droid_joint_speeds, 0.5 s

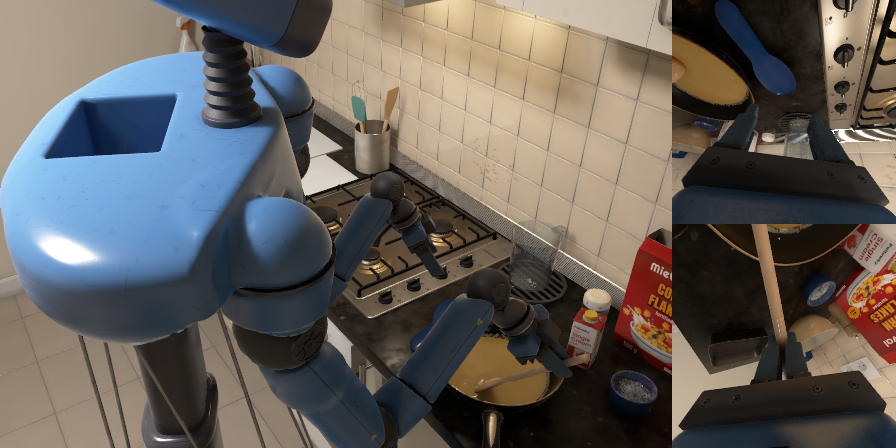R joints -37 18 105 -32 -92 64, 576 7 189, 66 -17 -73, 50 82 27, 12. L joints 38 -2 134 20 -107 -30, 415 386 168, 50 -2 -87, 4 100 0, 70. Torso joints 789. Base. Camera 108 -810 1066, 6 84 -55, 100 -8 -2

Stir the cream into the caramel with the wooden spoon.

[-0.03, 0.26, -0.40, -0.02, 0.11, 0.10, 1.00, 0.00, 0.00, 0.01, 0.00, 0.00, 0.00, 0.26, 0.000, 0.000, 0.000, 0.000]
